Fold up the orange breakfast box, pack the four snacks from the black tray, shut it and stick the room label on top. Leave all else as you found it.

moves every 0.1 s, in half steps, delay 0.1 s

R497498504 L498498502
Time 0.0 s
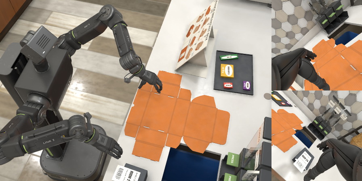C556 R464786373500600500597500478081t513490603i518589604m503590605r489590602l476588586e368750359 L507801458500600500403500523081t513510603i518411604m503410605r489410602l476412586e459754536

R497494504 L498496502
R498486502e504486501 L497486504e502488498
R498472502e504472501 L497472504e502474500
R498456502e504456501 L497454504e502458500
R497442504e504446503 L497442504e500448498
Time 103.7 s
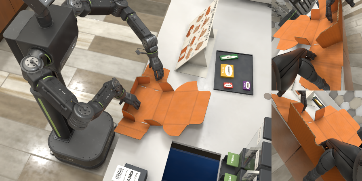C556 R481854469492600500600508496081t514481600i517586605m503590605r489587603l477584588e433776406 L515853523496600508458491590081t513510603i517411604m503411606r489410602l476412586e464791598

Rt499497498
Rt500502501m500497501
Rt499506503m500493502
Rt501507503m500493501 Lm500495499
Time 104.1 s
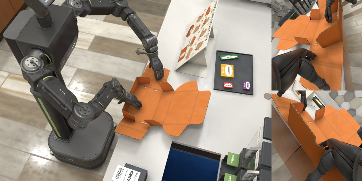C556 R481854469492600500600508496081t513480599i517589604m503594604r489590602l476588586e433776406 L515853523496600508458491590081t513510603i517411604m503411606r489410602l476412586e464791598

Rt502507503m500494501
Rt502506503 Lm500494499
Rt500507503m500496501
R496502499500500508500t499507502
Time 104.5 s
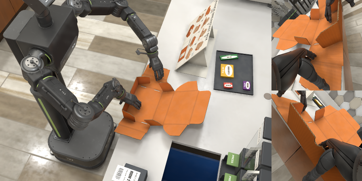C556 R481854469492600501600508496081t515488603i517589604m503591605r489590602l476588586e433776406 L515854523496600508458491590081t513510603i517411604m504411605r489410602l476412586e464791598

R492504499501500516500t499506502m500496501e511488508
R492506500500500520500t499504501e513484508
R490510500500500520500e513484508
R492514499501502516500m500492502e509496508
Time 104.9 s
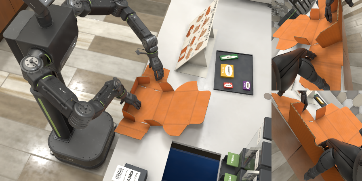C556 R480853469485599501599515496081t513494604i517589604m503595603r489590602l476588586e434774407 L515854523496600509458491590081t513510603i517411604m503410605r489410602l476412586e464791597

R493518497m501490503
R494518497t499499499m501488503
Rm501487504
Rm501486504
Rt500499499m501485505
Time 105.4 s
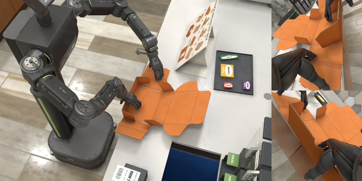C556 R480853469484599501599516495081t513493603i517589604m503595603r489590602l476588586e435774407 L515854523496600508458491590081t513510603i517411604m503410605r489410602l476412586e464791597

Rm501484505 Lm500495501
Rm501483505
Rt501500500
Rm501482504
Rm502481504 L496504501504502503500
Rt500501500m502480504 L487486504500506502500m500494499
Rm502480504 L474470509496512499500
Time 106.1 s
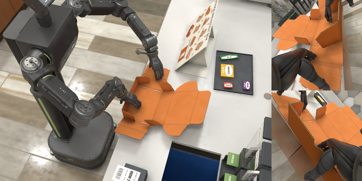C556 R480853469485599501599515495081t514493603i517589604m503594604r489590602l476588586e435774407 L515853523496600508458491590081t513510603i517411604m503409606r489410602l476412586e464791598

Rm501480504 L452460517491522496500m500499499
Rm501480504 L435462518487526495500m500504500
L428474503488522498500m500505500
Rt499500500m501479504 L437484480490516498500
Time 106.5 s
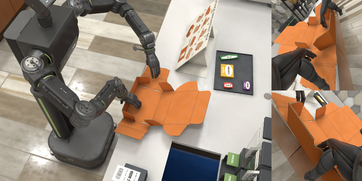C556 R481853469485599500599515495081t514493603i517589604m503592605r489590602l476588586e435774407 L507848526499600503468496595081t513510603i517411604m503408605r489410602l476412586e460787606

Rm501478503 L451492456e503502494
L467496439
Rm501477503 L479498429
L479502427
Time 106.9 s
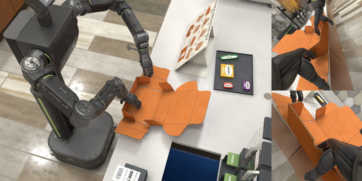C556 R481853469485599501599515495081t513493603i517589604m503592605r489590602l476588586e435773407 L500847519500600500473500596081t513510603i517411604m503410605r489410602l476412586e461788604

Rm501477503 L473506430
L461510436
Rm501476502 L449514446
L447512459i501500500
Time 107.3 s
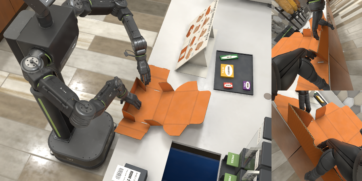C556 R481853469485599501599515495081t513493603i517589604m503592605r489590602l476588586e435773407 L495848508499600500473500596081t513510603i517411604m503410605r489410602l476412586e463793598

L462510476
Rm501476502 L491502496
Rm501476502 L530490522
Rm501476502 L560482550
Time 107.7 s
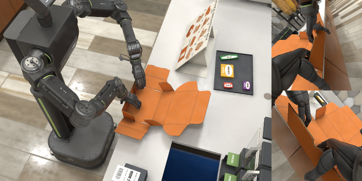C556 R481853469485599501599515496081t513493603i517589604m503590605r489590602l476588586e435773407 L490849504499600500473500596081t513510603i518411604m503410605r489410602l476412586e462794597

L569480578500496500500
L564480591500490500500
L558474590500480500500
L551466575500470500500
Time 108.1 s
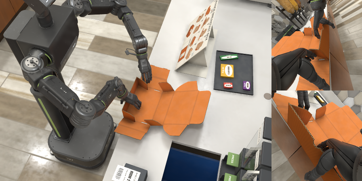C556 R481853469485599501599515496081t513493603i517589604m504589605r489590602l476588586e435773407 L500847515499600500472500596081t513510603i518411604m503410605r489410602l476412586e462790602

L542450547502462498500
Rt501500500m501479503 L529446520502464498500
L516460503502474498500
L506478499500486500500
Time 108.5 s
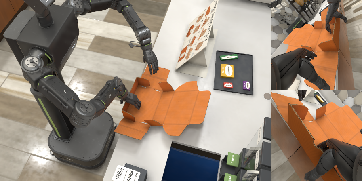C556 R481853469485599501599515495081t513493603i517589604m504588605r489590602l476588586e435773407 L508840524499600500455499589081t513510603i518411604m503410605r489410602l476412586e459785607

hold
Rm501480502
hold
Rm500481502
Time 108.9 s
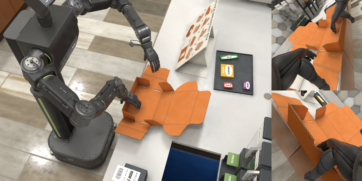C556 R481853469485599501599515496081t513493603i517589604m503588606r489590602l476588586e435773407 L509837525499600500449500586081t513510603i518411604m503410605r489410602l476412586e460784608

Rt499500500
Rm500482503
hold
Rm501483503
hold
Rm501483502
L498500498
hold
Rm501484502
hold
Rm501485502
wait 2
Rm500485503
hold
Rm500486503
Rt501500500
hold
Rm501486503
hold
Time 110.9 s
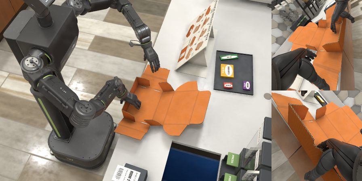C556 R480853469485599501599515496081t514493603i517589604m503589605r489590602l476588586e435773407 L509837525499600500449500586081t513510603i518411604m503410605r489410602l476412586e460784608

hold
Lt500501499i500498499
Rt499500500m501487503 Lt500507497i500492496m500496498r500498499
Lt500514492i500486492m500490494r500492496l499496497
Lt499517489i500482488m500483489r500486491l499491493
Lt499513490i499489491m500487491r500485490l498485487
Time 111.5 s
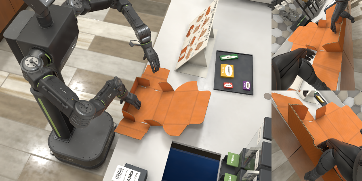C556 R480853469485599501599515496081t513493603i517589604m504589605r489590602l476588586e435773407 L509837525499600500449500586081t513523597i518398597m503400599r489403598l476409584e460784608

Lt500507493i500492493m500491493
Lt501503496m500494495r500493494l499492492
Lt501502498i500498498r500495495l500496496
Rm500488503 Ll500497496
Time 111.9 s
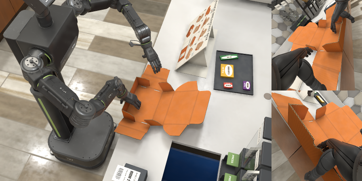C556 R480853469485599501599515495081t513493603i517589604m504589605r489590602l476588586e435773407 L509837525499600500449500586081t513530590i518390590m503390592r489391590l475397573e460784608

L499498496
L504480489500494502500
L511460476499486504500
L520458461497476507500
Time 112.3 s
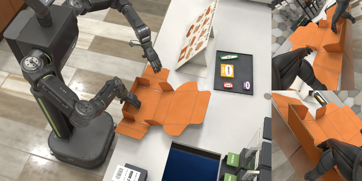C556 R480853469485599501599515496081t513493603i517589604m503589605r489590602l476588586e435773407 L509835523498600500447499585081t513531589i518390590m503389591r489389587l474395570e461784607

Rm501488503 L526472446496466509500
L530490438494460511500e535520445
L533498435494458511500
L531502435493458513500
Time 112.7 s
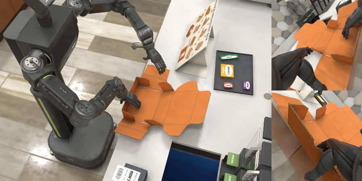C556 R480853469485599501599515496081t513493603i517589604m503589605r489590602l476588586e435773407 L514831514492600496431498572081t513531589i518390590m503389591r489389587l474395570e466787599

Rm501489503 L531502435493458513500
L531502435494458511500
L533502435496456511500
L533502435496456511500
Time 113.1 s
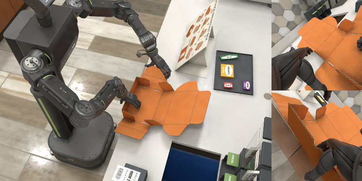C556 R480853469485599501599515496081t513493603i517589604m504589605r489590602l476588586e435773407 L519832503486599490416494553081t513531589i518390590m503389591r489389587l474395570e471791587

L533502435494456511500
L530504437494458511500
Rm500489503 L528506438494458511500
L514518450496464509500
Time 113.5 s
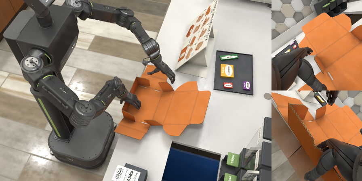C556 R480853469485599501599515495081t513493603i517589604m504589605r489590602l476588586e435773407 L523832494483597484407489534081t513531589i518390590m503389591r489389587l474395570e473793578

L494532466497472507500
L485532483
hold
Rm500490503
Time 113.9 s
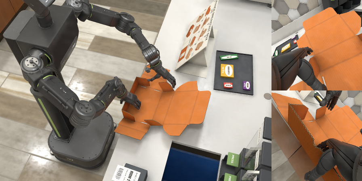C556 R480853469485599501599515496081t513493603i517589604m503589605r489590602l476588586e435773407 L523837489481596480403485520081t513531589i518390590m503389591r489389587l474395570e473796570

hold
L498502498
Rt501500500
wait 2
L496502499
L494504501
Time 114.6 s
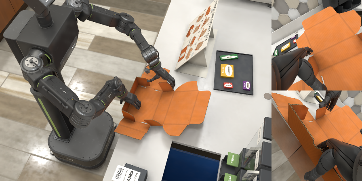C556 R480853469485599501599515496081t514493603i517589604m503590605r489590602l476588586e435773407 L523837488481596479403485520081t513531589i518390590m503389591r489389587l474395570e473797570

Rt499500500m500490502 L492504500
L490504500
L490504498
L490506500
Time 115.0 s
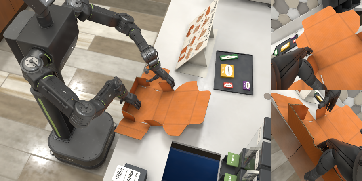C556 R480853469484599501599516496081t513493603i517589604m503590605r489590602l476588586e435773407 L521838488481596479403485520081t513531589i518390590m503389591r489389587l474395570e473797570

L490508500
L490508500
Rm500490504 L490510500
L490510500
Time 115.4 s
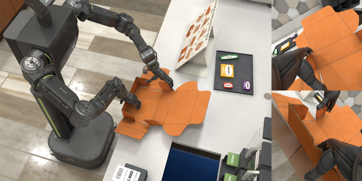C556 R480853469484599501599516496081t513493603i517589604m503590605r489590602l476588586e435773407 L520839489481596479403486520081t513531589i518390590m503389591r489389587l474395570e472798571

L490510500
L490510500
L490510500r501500501
L490510500
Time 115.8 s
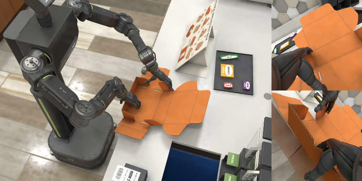C556 R480853469485599501599515496081t513493603i517589604m503590605r489590602l476588586e435773407 L518840489481596479403486520081t513531589i518390590m503389590r489388587l474395570e471799571

Rm501490503 L489510502r501501501
L490510500
L492508500m499502501r501502501
hold
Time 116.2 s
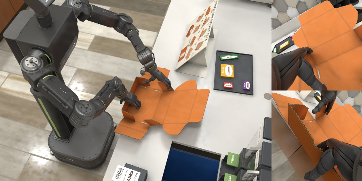C556 R480853469485599501599515496081t513493603i517589604m503590605r489590602l476588586e435773407 L517842489482596480403486520081t513531589i518390590m504388590r489387587l474395570e471800572

Lr502503502
Lm498501501
Lr502503502
hold
Lr503504503
hold
Lm497500501
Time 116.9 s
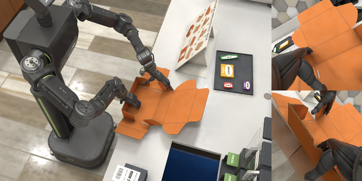C556 R480853469485599501599515496081t513493603i517589604m503590605r489590602l476588586e435773407 L517842489482596480403486520081t513531589i518390590m504390591r489388587l474395570e470800572

Lm497500500
hold
hold
Lr504504503
Rm500490502
Lm497499500
hold
Lr504505502
hold
Rm500490503 Lm496500499
hold
Lr505504503
Rm500489504
hold
Lm496499499
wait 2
L487498502r506505504e503494507
L477494506499500504500
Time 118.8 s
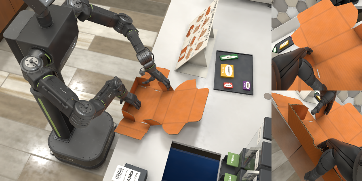C556 R480853469485599501599515496081t513493603i517589604m503590605r489590602l476588586e435773407 L516842489482596480403486520081t513531589i518390590m504390591r489388587l474395570e471800572

L468490510
Rm501490503 L463492511501500506500m496499499e500490522
L461496513m496498499r506507504e503484525
L461500513501500506500r506508504e502486523
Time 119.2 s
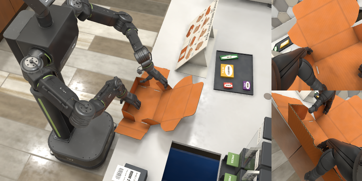C556 R480853469485599501599515496081t513493603i517589604m503590605r489590602l476588586e435773407 L512841491481596479403485520081t513531589i518390590m504390591r489387587l474395570e470799575

L461504513e498492522
L461506513501500506500e498490520
L463512513r505508504e502486521
L465514512501500506500e501490518
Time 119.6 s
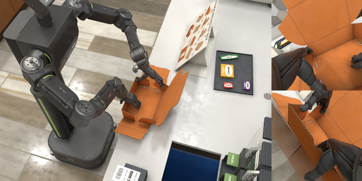C556 R480853469485599501599515496081t513493603i517589604m504590605r489590602l476588586e435773407 L505841493479596480404483520081t513531589i518390590m504389591r490387586l474395570e470796580

L476512508r505509505
Lr505510506
Lm495499499
Lm494499499r505511507
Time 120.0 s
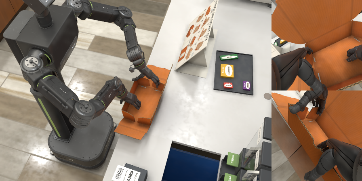C556 R480853469485599501599515496081t513493603i517589604m504590605r489590602l476588586e435773407 L501842494478595480404482520081t513531589i518390590m505390591r489387586l474395570e470796582

hold
Lm494498499r505511507
Lr506511507
Lr506512507
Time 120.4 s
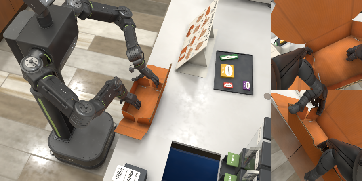C556 R480853469485599501599515496081t513493603i517589604m504590605r489590602l476588586e435773407 L501842494478596480404482520081t513531589i518390590m504390592r489388587l474395570e470796582

Lm493497498
Rm500490502
Lm493497497r506512507
hold
Lm492496497
Rm500490503 Lr506513507
hold
Lm492496497
Lm492496496
Rm500489504
Lr507514507
Lm492495496
hold
Lr508514507
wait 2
Lm492494496r508515508
hold
Lm491494495
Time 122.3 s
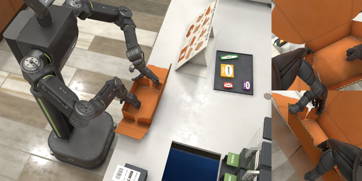C556 R480853469485599501599515496081t513493603i517589604m503590605r489590602l476588586e435773407 L501842494478596481404482520081t513531589i518390590m504389591r489388587l474395570e470796582

Rm500489503 L498502502m491495495
L493502503r509515508
L491502502
L493502503r509516508
hold
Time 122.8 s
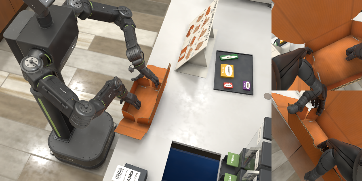C556 R480853469485599501599515496081t513493603i517589604m503589605r489590602l476588586e435773407 L500843495477595481404481520081t513531589i518390590m504389591r489388587l474395570e470796582

hold
Lr509517509
hold
Lr509518509
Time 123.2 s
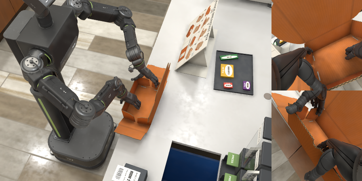C556 R480853469485599501599515496081t513493603i517589604m503590605r489590602l476588586e435773407 L500843495477595481404481520081t513531589i518390590m504389591r489388587l474395570e470796582

Rm500490503 L500502500498498498500r510518509
L498506500497498493500m490495495
L498508502494498489500r510519509
Rm500490502 L496510501492498486500
L498508502494498489500m490495495
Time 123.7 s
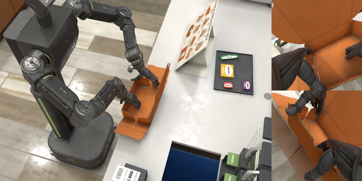C556 R480853469485599501599515496081t513493603i517589604m503589605r489590602l476588586e435773407 L500843495482596480403486521081t513531589i518390590m504389591r489388587l474395570e469797583

L500506500
Lr510518508
Lt497499500
Rm500490503
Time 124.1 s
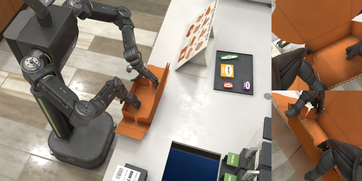C556 R480853469484599501599516496081t513493603i517589604m503590605r489590602l476588586e435773407 L500844495484596478403488521081t515532589i518390590m504390591r489389588l474395570e468797584

Lr511518507
Rm500490504 Lt496499501
Lt497499501m489494494
Lm489493494
Lt496499501
hold
Lr512517508
Lt495499501
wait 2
Lm488493493
